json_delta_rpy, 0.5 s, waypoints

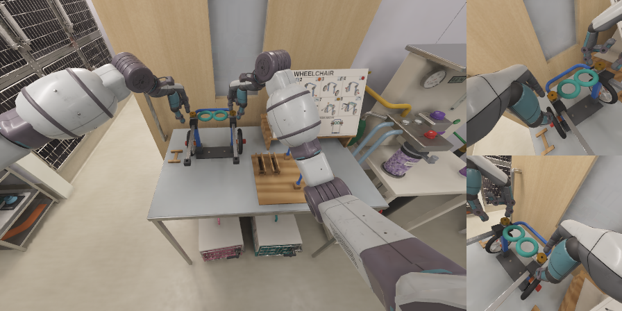R 764 -46 1128, -6 19 -98, 91 42 3, 28, tips 21 24 153, 22 91 155, 9 54 93. L 752 165 1129, 0 -20 -98, -98 18 -3, 28, tips 21 -24 153, 22 -92 155, 8 -54 93. Head -3 47. Camera 125 -7 1536, 68 -3 -73, -5 -100 0

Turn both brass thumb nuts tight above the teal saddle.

{"right": {"position": {"x": 0.2, "y": 3.7, "z": -0.1}, "rotation": {"roll": -0.1, "pitch": 0.0, "yaw": 0.0}, "thumb": {"thumb_x": 0.1, "thumb_y": -0.3, "thumb_z": 0.1}, "index": {"index_x": 0.0, "index_y": 0.2, "index_z": 0.0}, "middle": {"middle_x": 0.0, "middle_y": 0.0, "middle_z": 0.1}}, "left": {"position": {"x": -0.7, "y": 3.0, "z": -0.3}, "rotation": {"roll": -0.1, "pitch": 0.0, "yaw": 0.1}, "thumb": {"thumb_x": 0.1, "thumb_y": 0.0, "thumb_z": 0.0}, "index": {"index_x": -0.2, "index_y": 0.0, "index_z": -0.3}, "middle": {"middle_x": -0.1, "middle_y": 0.0, "middle_z": 0.2}}}
